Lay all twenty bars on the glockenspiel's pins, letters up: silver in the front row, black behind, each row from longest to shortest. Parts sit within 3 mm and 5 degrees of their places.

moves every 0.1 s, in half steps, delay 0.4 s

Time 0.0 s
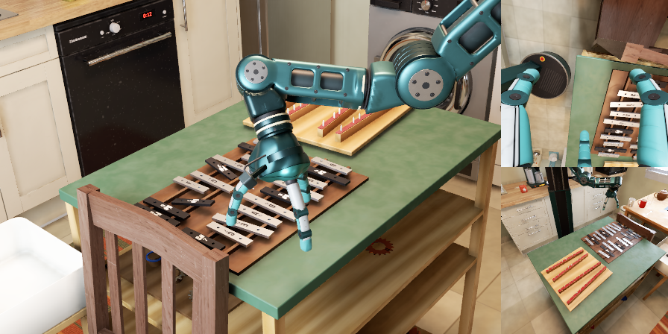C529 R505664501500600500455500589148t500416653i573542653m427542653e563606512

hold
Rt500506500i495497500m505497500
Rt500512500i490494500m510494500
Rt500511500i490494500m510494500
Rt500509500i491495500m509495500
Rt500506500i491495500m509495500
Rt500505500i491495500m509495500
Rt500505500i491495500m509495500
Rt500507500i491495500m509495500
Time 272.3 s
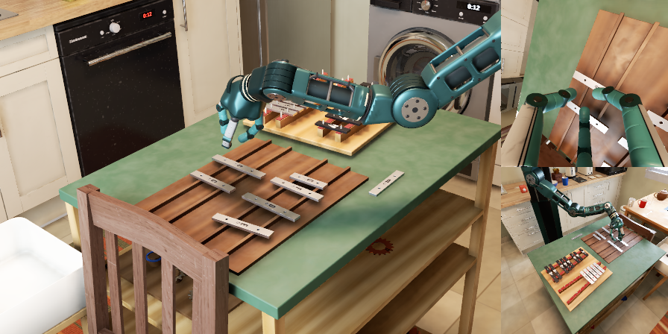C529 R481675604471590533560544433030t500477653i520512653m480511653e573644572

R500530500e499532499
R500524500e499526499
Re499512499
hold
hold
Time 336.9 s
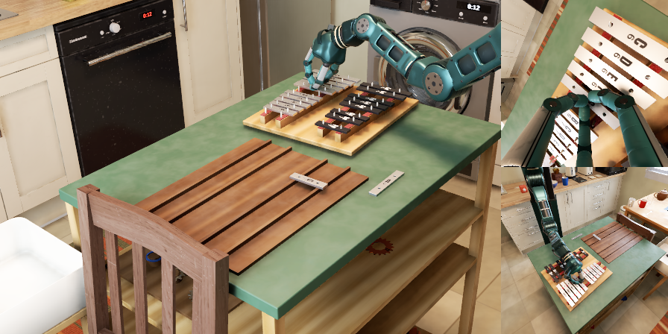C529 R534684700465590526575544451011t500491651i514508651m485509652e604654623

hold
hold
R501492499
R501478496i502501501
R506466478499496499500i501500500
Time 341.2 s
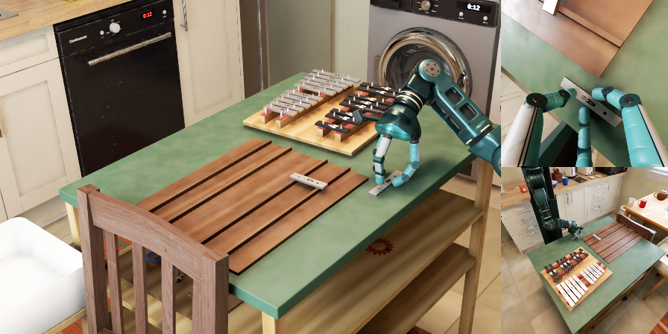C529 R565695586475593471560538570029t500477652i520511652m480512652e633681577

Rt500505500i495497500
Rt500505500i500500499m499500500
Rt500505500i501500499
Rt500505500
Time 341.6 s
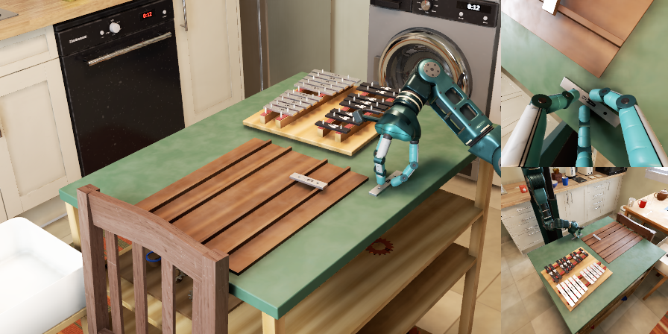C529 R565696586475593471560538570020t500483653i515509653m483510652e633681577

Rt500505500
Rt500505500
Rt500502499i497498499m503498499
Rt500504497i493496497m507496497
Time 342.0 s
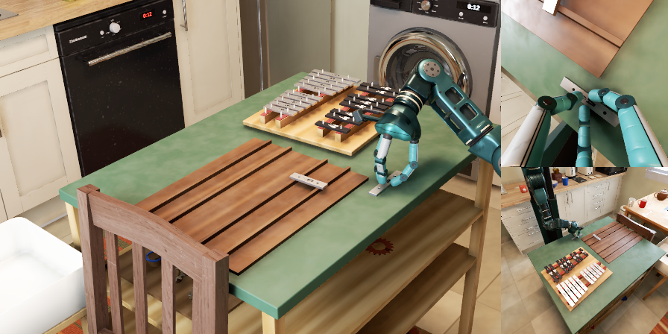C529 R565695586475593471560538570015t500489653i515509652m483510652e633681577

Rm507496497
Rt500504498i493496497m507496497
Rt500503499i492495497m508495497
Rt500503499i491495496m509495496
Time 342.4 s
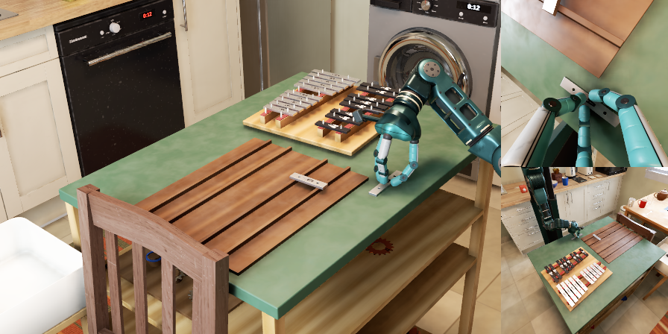C529 R565696586475593471560538570011t500494652i514508652m484509652e633681577

Rt500503499i490494495m510494495
Rt500503498i489494494m511494494
Rt500503498i488493493m512493493
Rt500503498i487492493m513492493
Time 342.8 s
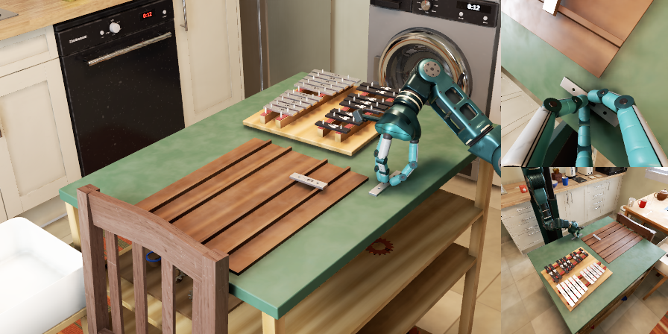C529 R565695586475593471560538570006t500498650i513508652m485509652e633681577

Rt500503498i486492492m514492492
Rt500503498i485491491m515491491
Rt500504498i484491490m516491491
Rt500504498i483490490m517490490
Rt500504498i482489489m518489489
Rt500503497i481489487m519489488
Rt500503497i480488486m520488487
Rt500503498i479488486m521488487
Rt500503498i478487485m522487485
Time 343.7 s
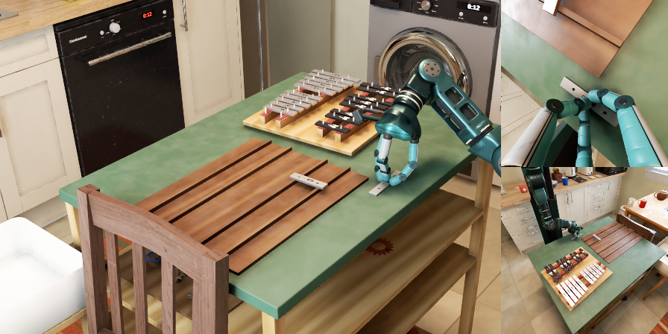C529 R565695586475593471560538570008t500504646i513508652m485509652e633681577

Ri477487484m523487484
Rt500502498i476486483m524486484
hold
Rt500501500
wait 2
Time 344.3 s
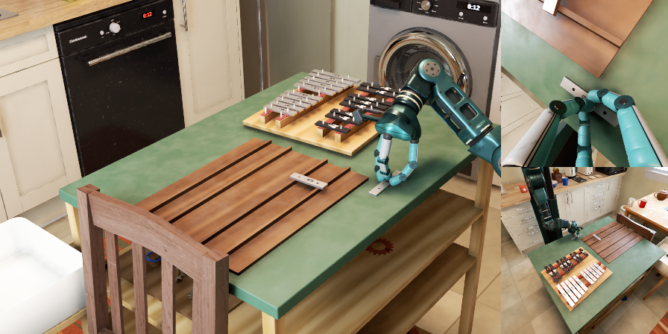C529 R565695586475593471560538570011t500509642i513507652m485509652e633681577

R500484500
R499466504
R495446514
R490436532500504500500
R480438560500516500500
R472448585500528500500
R467466602500536500500
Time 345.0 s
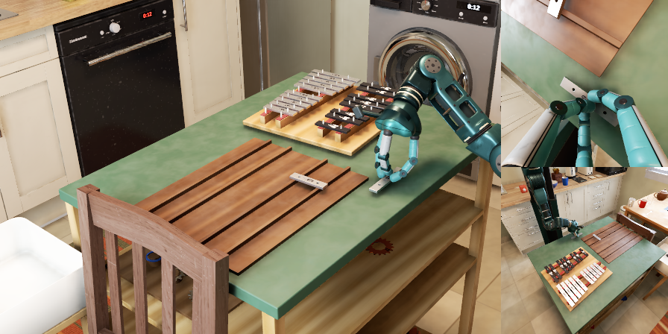C529 R565692587475593471560538570011t500510643i513507652m485509652e631681579

R465482611500542500500
R463492612500546500500
R463498612503550500500
R463500612504554501500
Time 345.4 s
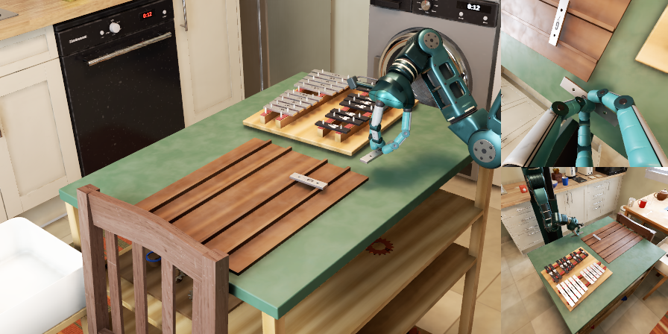C529 R562680596473593474566538565011t500510643i513507652m485509652e622678590

R463500612504556501500
R462502614503558500500
R462502614503558500500
R460500612504556501500
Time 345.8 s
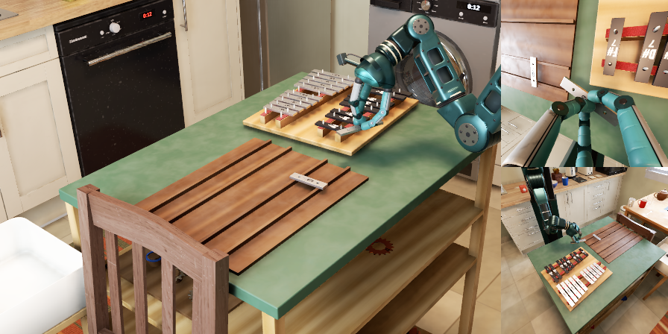C529 R553677623466593484585538537011t500510643i513507652m485509652e618674600

R460500612504556501500
R462500611504554498500
R462500611504550498500
R462500605504544501500
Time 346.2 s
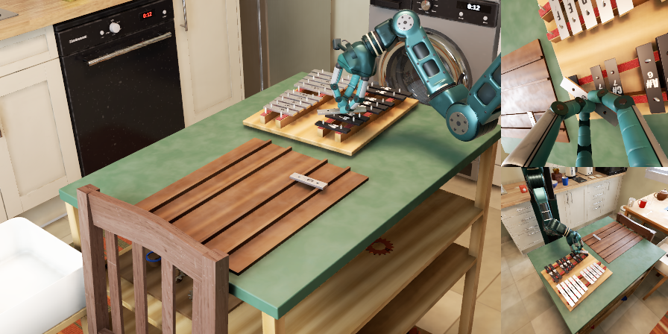C529 R545677648463593500593537499011t500510642i513507652m485509652e614670606

R465502595504536501500
R472502582504528501500
R478504566503520500500
R485512543503514500500
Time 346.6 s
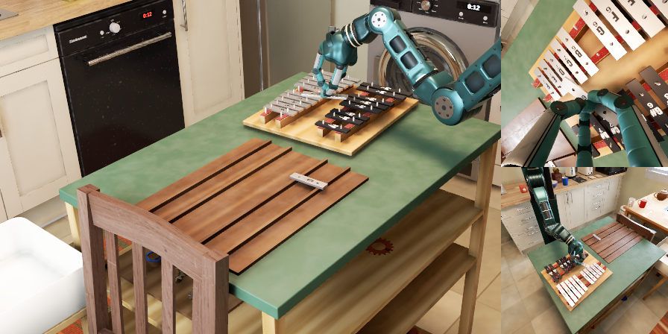C529 R537677673467593515586536464011t500510642i513507652m485509652e607662613

R490516523503508500500
R496514507503504500500
R499504501
hold
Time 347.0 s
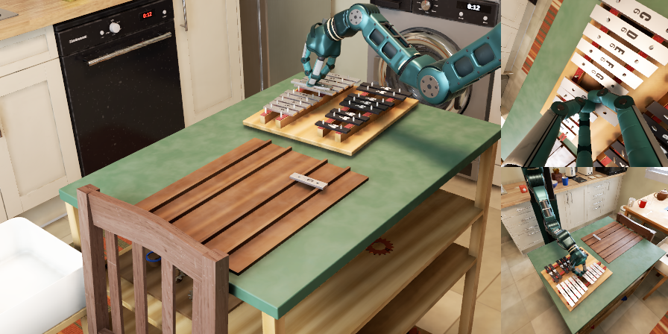C529 R531677692471593522576537447011t500510643i513507652m485509652e600653621

hold
R500502500
R501506501
R501508501
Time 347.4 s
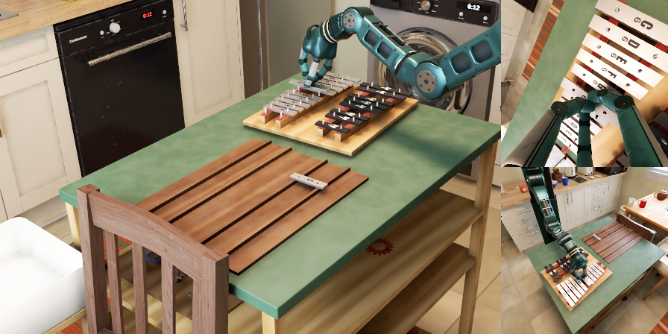C529 R530679695472593525574537444011t500510642i513507652m485509652e599652622

R500510500
R500510500
R500512500
R500512500
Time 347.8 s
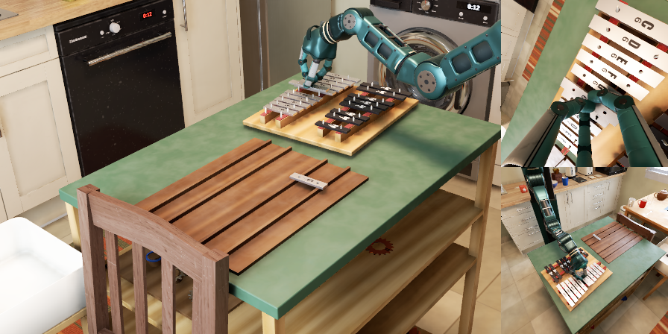C529 R530680695472593525574538445011t500510642i513507652m485509652e599652622

R500512500
R500508500
hold
hold
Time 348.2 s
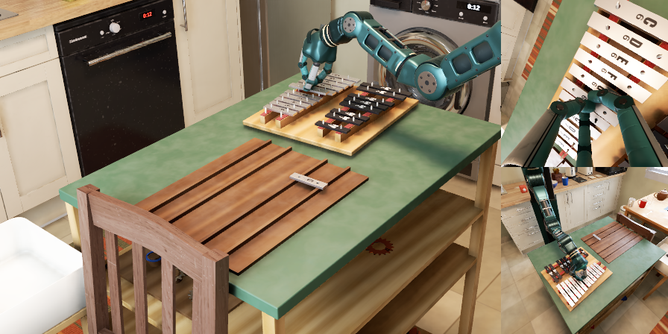C529 R530682695472593525574538444011t500510642i513507652m485509652e599652621

Rt500500499
Rt500493504i483490489m518490489
Rt500480508i496498497m505497497
Rt500472509i506503500m496502500
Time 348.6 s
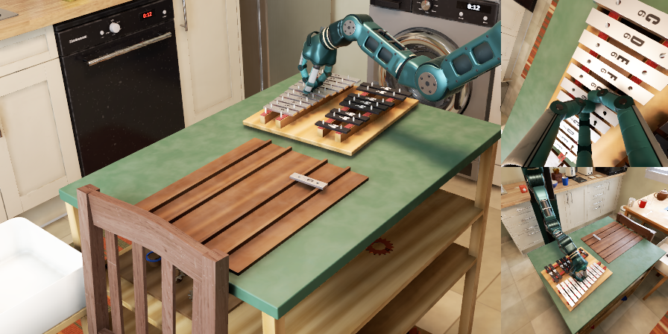C529 R530684695472593525574538444011t500510642i513507652m485509652e599652621

Rt500479506i508504500m494503500
Rt500484503i509505501m493504501
Rt500490502i505503501m496502501
Rt500494501i502501501
R501500499t500498500
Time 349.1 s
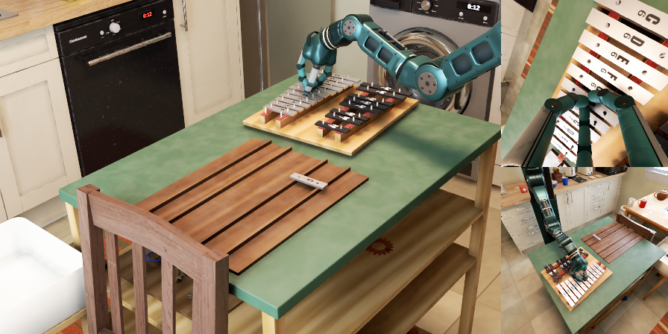C529 R530684695472593525574538444010t500493649i513508651m485509652e599652621

R501486493503494500500m498501501
R499472483507486501500
R498466458517472496500m499500500
R498468431525458490500m501500500
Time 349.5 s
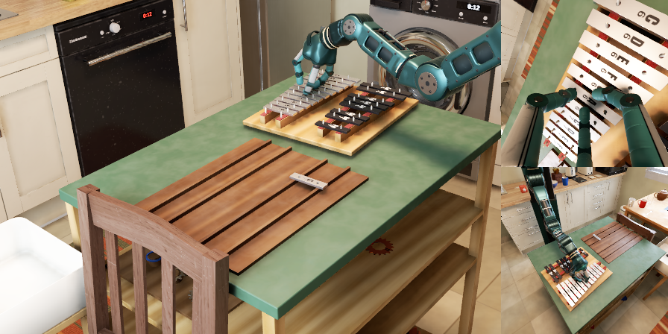C529 R530684695472593525574538445029t500477653i520511652m480511652e599652621

R496474415539446478500
R494480417552438469500
R496490427559436464500
R501496442562438461500
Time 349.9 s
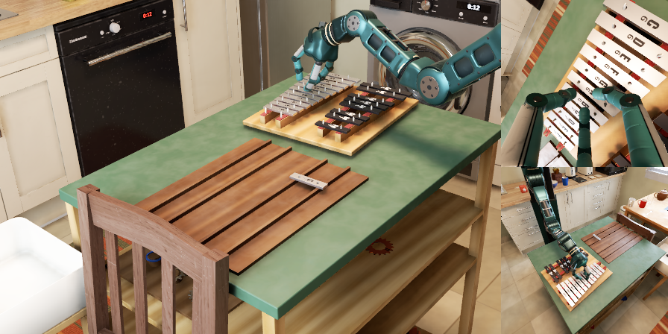C529 R529679691470591528580540456031t500477653i520512653m479512653e601655619

R502502453564440458500
R504506460566440457500
R502506464564442458500
R500502467564442458500
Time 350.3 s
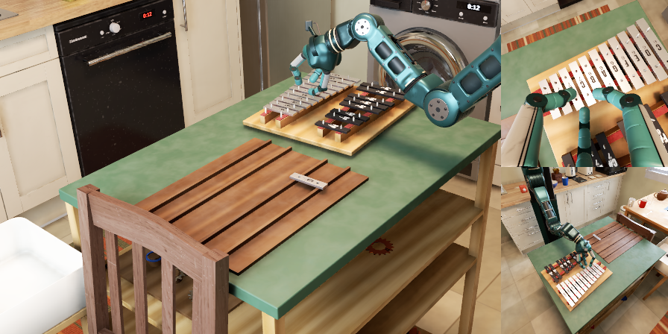C529 R529674674472584547596528507030t500477653i520512653m480512653e603664608

R496498469566442457500
R491492468564440458500
R487484467565440461500
R484480464566440463500
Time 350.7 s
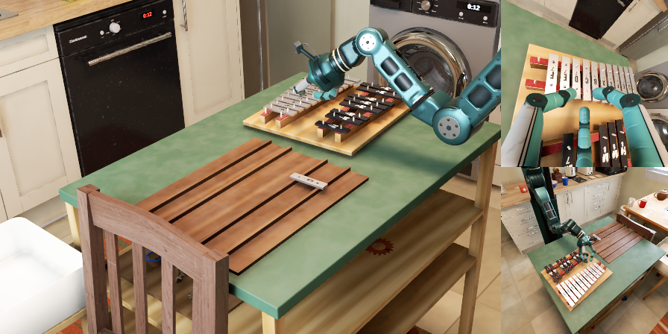C529 R529674666468563570584484553030t500477653i520512653m480512653e606670599

R480478460566440463500
R477476457565440461500
R476480452565438461500
R479484449563438460500
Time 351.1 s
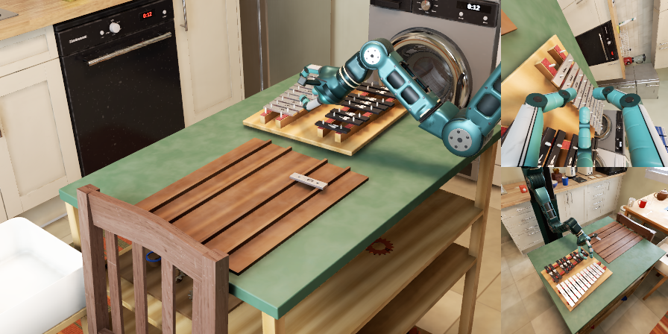C529 R527672659449538577544434561030t500477653i520512653m480512653e610673592

R480484447563440460500
R480486444563440460500
R486492444563438457500
R491498444564440456500
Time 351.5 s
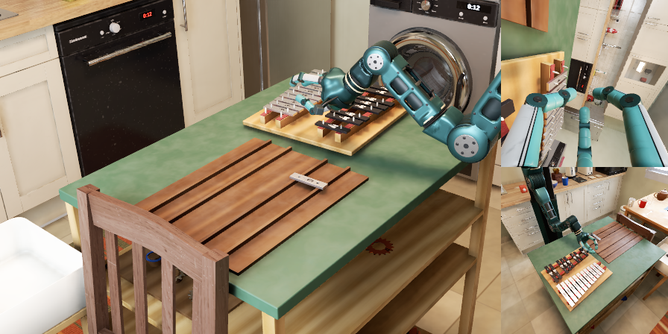C529 R522667649425521562498405530030t500477653i520512653m480512653e611675589

R499510445563440454500
R504522447558440450500
R510528450557442449500
R514530451557442449500
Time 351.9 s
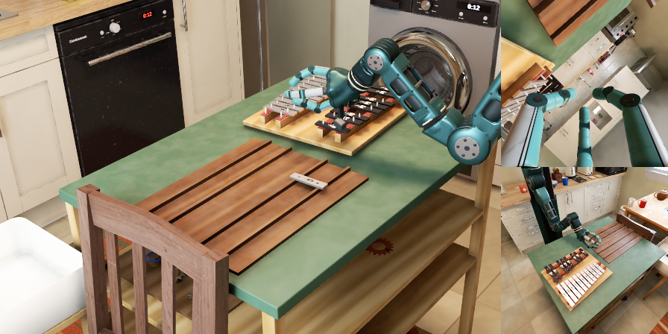C529 R518664638410522537469406483030t500477653i520512653m480512653e610675587

R516526452558442447500
R515520454558442447500
R510512456558442450500
R507506453560440452500
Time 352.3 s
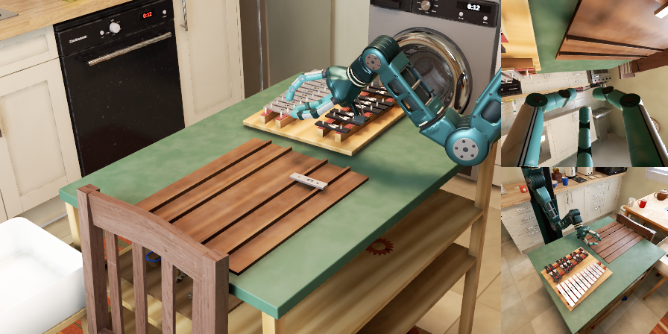C529 R519669624413548508463446425030t500477653i520512653m480512653e608674585

R503502446560440452500
R498504434558442453500
R492512420554444458500
R488520411548446462500
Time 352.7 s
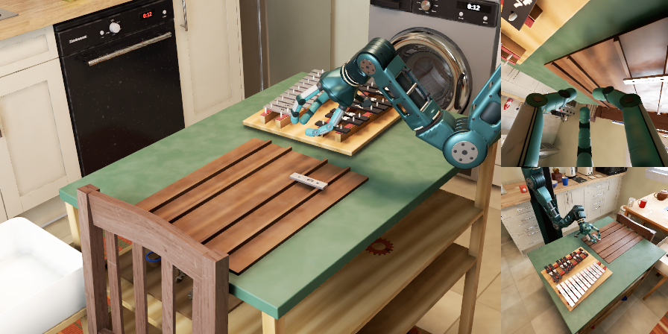C529 R522674614435576502491495401030t500477653i520512653m480512653e605673581

R490532421534458471500
R491540438520472481500
R498540463512486487500
R503534481505492491500
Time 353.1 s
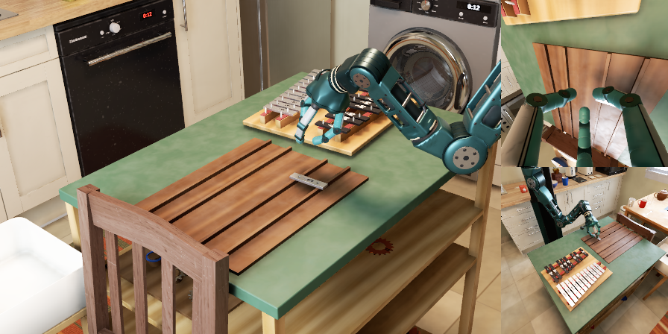C529 R523676600461591517539532414030t500477653i520512653m480512653e601672573

R504520493
R501508499499500499500
R500500500
R500498500500500500500
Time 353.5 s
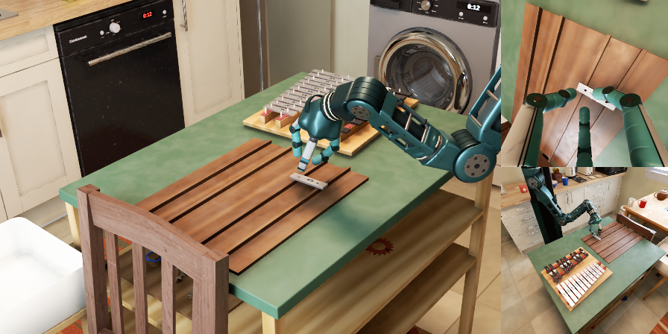C529 R521682587472592526562538431030t500477653i520512653m480512653e603673566

R500500500
R500512500
R499522501500502500500
R499524501
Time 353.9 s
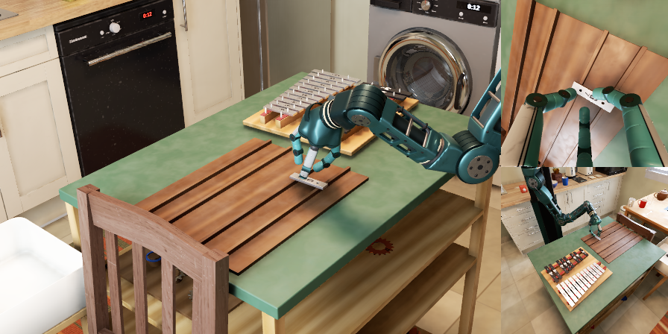C529 R522686586474593527564537433030t500477653i520512653m480512653e604674566

R500520500
hold
hold
R500500500
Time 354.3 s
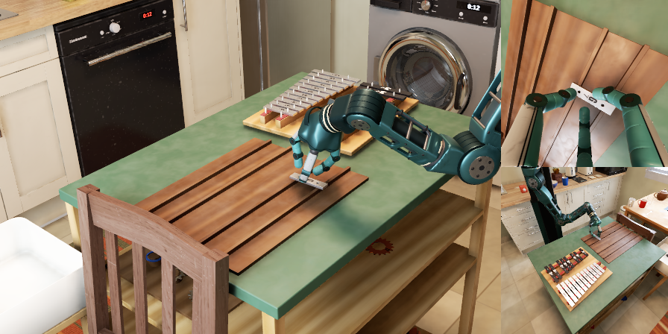C529 R522689586474593527564538433030t500477653i520512653m480512653e605674566

hold
Rt500503500i497498500m503498500
Rt500505500i495497500m505497500
Rt500505500
Rt500505500i495497500m505497500
Rt500505500i495497500m505497500
Rt500505500i495497500m501499500
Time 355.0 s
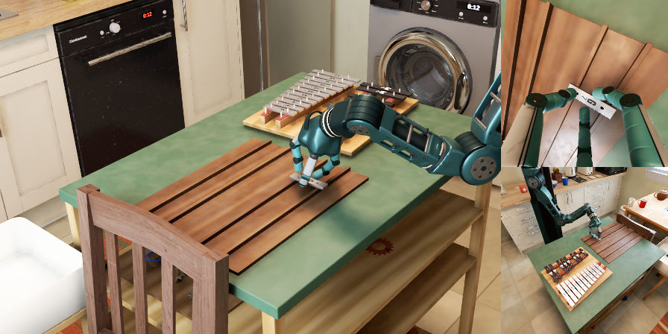C529 R522691586474593527564538433030t500477653i520512653m480512653e606674566

Rt500505500i494497499m500500499
Rt500505500i494496499
Rt500505500i494496499
Rt500505500i499499499
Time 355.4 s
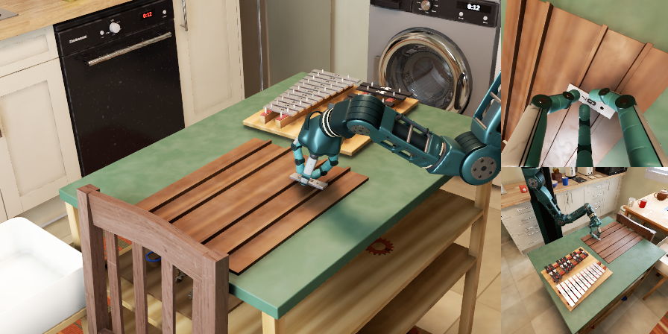C529 R522691586474593527564538433017t500484653i515509653m485509653e606674566

Rt500505500
Rt500502499i494497497m504498498
Rt500507495i486492492m512493494
Rt500512491i477487486m520488488
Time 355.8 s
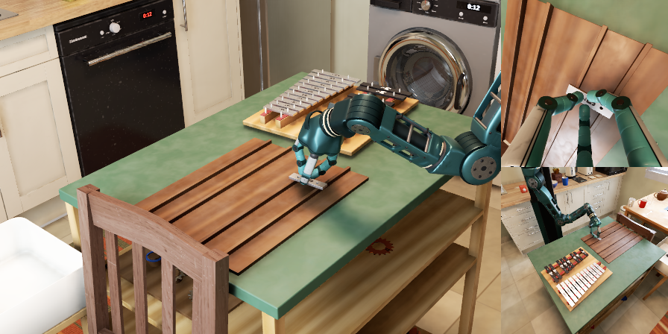C529 R522690586474593527564538433011t500490653i511507654m484509653e606674566

Rt500516489i472484480m526485483
Rt500512492
Rt500502499i479488486m520489488
Rt500494504i486492492m512493494
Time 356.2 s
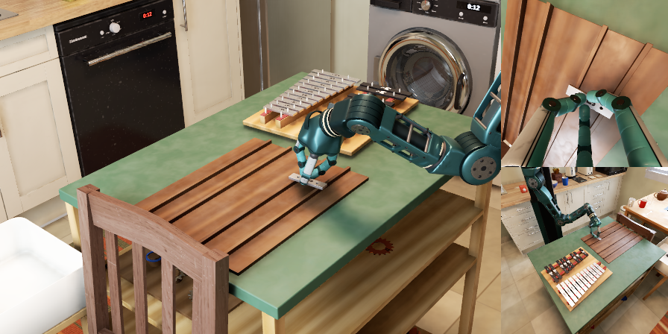C529 R522691586474593527564538433008t500495651i511507653m484509653e606674566

Rt500489507i493496497m505497498
Rt500490505
hold
Rt500500499i489494494m509495495
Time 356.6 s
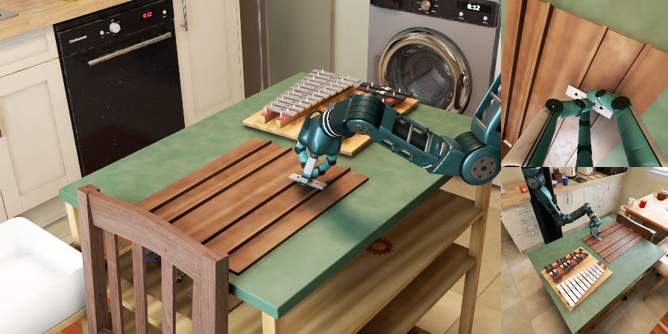C529 R522691586474593527564538433008t500505645i511507653m484509653e606674566

Rt500510494i480488487m518489489
Rt500516490i472484479m526485482
hold
Rt500506496i475486482m523486485
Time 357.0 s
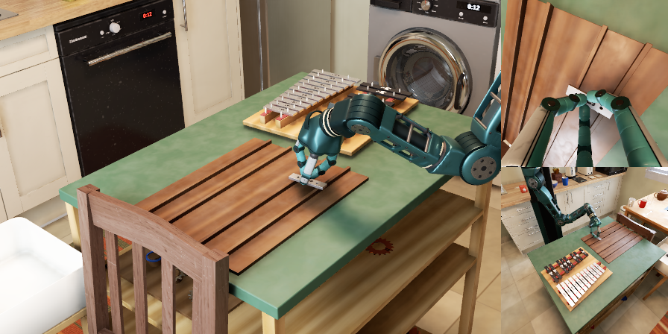C529 R522690586474593527564538433008t500494651i511506654m484509653e606674566

Rt500497502i482490489m516491491
Rt500491505i491495495m507496496
Rt500491506i493496497m505497498
hold
